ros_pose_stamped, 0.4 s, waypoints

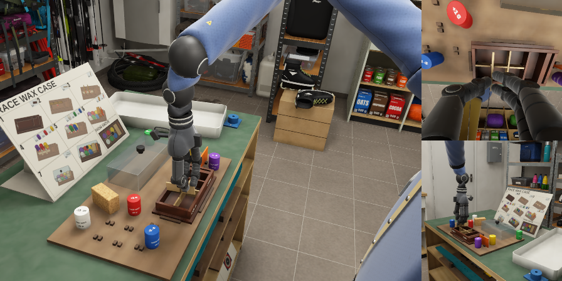R 643 2 99, -9 -4 -99, 33 -94 1, 0, tips 0 -11 176, 15 10 178, -15 10 178. Camera 146 590 687, 51 -70 -51, -79 -61 6
pose: {position: {x: 0.6428, y: 0.0020, z: 0.0992}, orientation: {x: 0.984, y: 0.169, z: -0.049, w: 0.013}}
gripper: {position: 0.0000}
thumb: {thumb_x: 0.0000, thumb_y: -0.0114, thumb_z: 0.1759}
index: {index_x: 0.0152, index_y: 0.0097, index_z: 0.1777}
middle: {middle_x: -0.0152, middle_y: 0.0098, middle_z: 0.1778}

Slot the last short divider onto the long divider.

pose: {position: {x: 0.6435, y: 0.0028, z: 0.0917}, orientation: {x: 0.983, y: 0.173, z: -0.050, w: 0.017}}
thumb: {thumb_x: 0.0000, thumb_y: 0.0010, thumb_z: 0.1706}
index: {index_x: 0.0152, index_y: 0.0000, index_z: 0.1730}
middle: {middle_x: -0.0152, middle_y: 0.0000, middle_z: 0.1731}
